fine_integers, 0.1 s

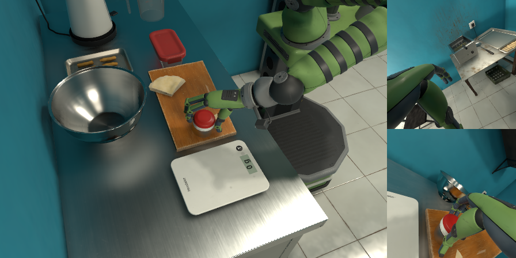R 337 -681 58, -28 -24 -93, -48 -80 35, 74, tips 15 -2 146, 23 87 144, 6 88 144. L 577 -46 284, 0 0 -100, -100 0 0, 118, tips 15 27 141, 23 -110 144, 6 -110 144. Camera 864 -924 722, -60 23 -77, 35 93 1
33653,-68068,5767,26973,-7853,-2975,7424,1527,-210,14600,2331,8657,14423,600,8771,14444,57746,-4640,28363,-22211,22217,35,11810,1511,2745,14094,2315,-11016,14384,612,-11026,14371

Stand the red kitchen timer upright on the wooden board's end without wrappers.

33751,-68044,6851,26972,-7851,-2975,9397,1530,-1355,14454,2328,9426,14422,598,9405,14443,57750,-4638,28361,-22208,22213,16,11810,1511,2745,14095,2315,-11016,14384,612,-11025,14371
